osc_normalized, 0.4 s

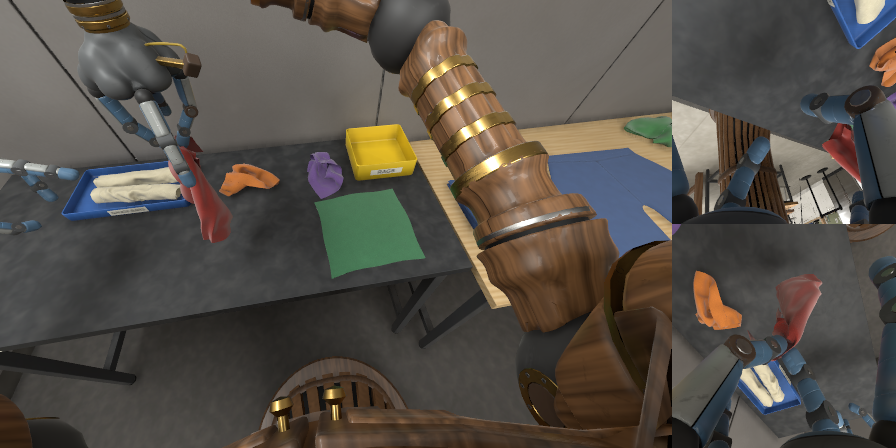R 567 218 343, 0 0 -100, -34 94 0, 0, tips 0 -9 179, 116 0 177, 0 10 179, -119 0 176. L 555 549 222, 0 -43 -90, 100 0 0, 56, tips 0 38 179, 146 0 157, 0 -38 179, -146 0 158. Base. Head -10 54. Camera 108 -8 648, 58 -10 -81, -17 -99 0

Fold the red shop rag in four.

[-0.006, -0.209, 0.029, -0.002, 0.012, 0.404, 1.00, 0.000, 0.000, 0.000, 0.000, 0.000, 0.000, 0.000, 0.000, 0.000, 0.000, 0.000, 0.000, 0.010, -0.200, 0.117, -0.208, 0.000, 0.001, 0.42, 0.000, 0.000, 0.000, 0.000, 0.000, 0.000, 0.000, 0.000, 0.000, 0.000, 0.000, 0.000, 0.000, 0.000, 0.000, 0.000, 0.000]
